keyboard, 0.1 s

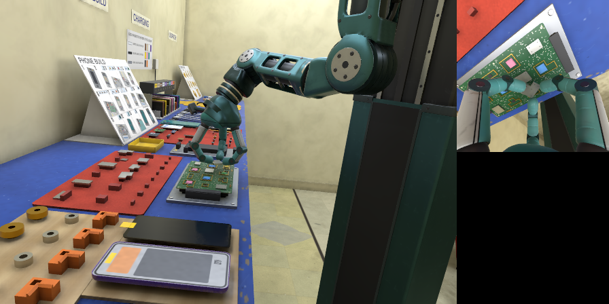R -6 218 722, 0 100 0, 91 0 41, 27, tips 0 -22 136, 19 11 137, -19 11 136. Base. Camera 262, 2 25 97, 100 -9 0

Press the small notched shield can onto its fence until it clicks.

> d6 f2 s4 e7 x15
